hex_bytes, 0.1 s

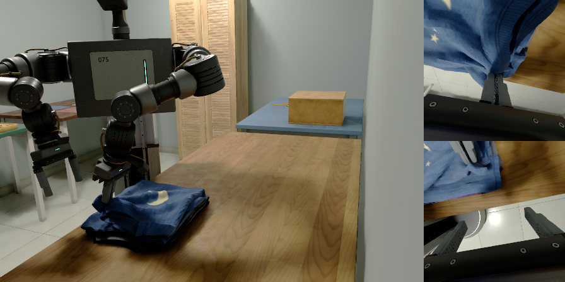R -453 383 985, 25 96 -11, -37 -1 -93, 110. L -321 417 957, -31 94 13, -37 1 -93, 4. Base. Camera 527, -1 26 97, 100 4 0

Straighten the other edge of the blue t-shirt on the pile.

8008008008008008000107E681583A81082E7F3FFF800800800
